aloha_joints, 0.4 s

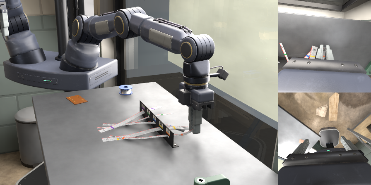R joints -58 43 -27 68 1 84 35, 439 75 1105, 0 0 -100, 0 -100 0, 110. L joints 54 61 -17 17 5 82 76, 405 760 880, 3 4 -100, 71 70 5, 9. Torso joints 511. Camera 1235 972 1294, -85 -39 -34, -42 91 0
[0.936, 1.073, -0.293, 0.291, 0.089, 1.435, 1.320, 0.08, -1.004, 0.744, -0.466, 1.194, 0.026, 1.468, 0.611, 1.00, 0.511]

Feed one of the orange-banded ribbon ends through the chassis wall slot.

[0.935, 1.075, -0.293, 0.289, 0.089, 1.436, 1.321, 0.22, -1.004, 0.745, -0.466, 1.194, 0.026, 1.468, 0.611, 1.00, 0.511]
